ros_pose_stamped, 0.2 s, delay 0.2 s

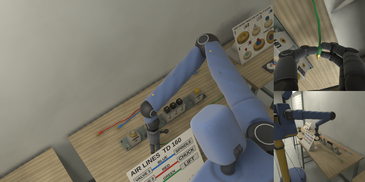R 566 -87 78, 1 0 -100, -86 51 -1, 6, tips 0 -15 157, 15 12 160, -15 15 161. Base. Camera -131 388 1675, 54 -31 -78, -60 -80 -9
pose: {position: {x: 0.5658, y: -0.0875, z: 0.0780}, orientation: {x: -0.494, y: 0.869, z: -0.002, w: 0.002}}
gripper: {position: 0.0065}
thumb: {thumb_x: 0.0000, thumb_y: -0.0155, thumb_z: 0.1573}
index: {index_x: 0.0152, index_y: 0.0124, index_z: 0.1600}
middle: {middle_x: -0.0152, middle_y: 0.0145, middle_z: 0.1605}
base: {forward: 0.0000, left: 0.0000, turn_left: 0.000}

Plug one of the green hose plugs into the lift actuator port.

pose: {position: {x: 0.5743, y: -0.0990, z: 0.0902}, orientation: {x: -0.356, y: 0.935, z: -0.002, w: 0.002}}
gripper: {position: 0.0000}
thumb: {thumb_x: 0.0000, thumb_y: -0.0054, thumb_z: 0.1518}
index: {index_x: 0.0152, index_y: 0.0035, index_z: 0.1551}
middle: {middle_x: -0.0152, middle_y: 0.0043, middle_z: 0.1553}
base: {forward: 0.0000, left: -0.0001, turn_left: 0.000}
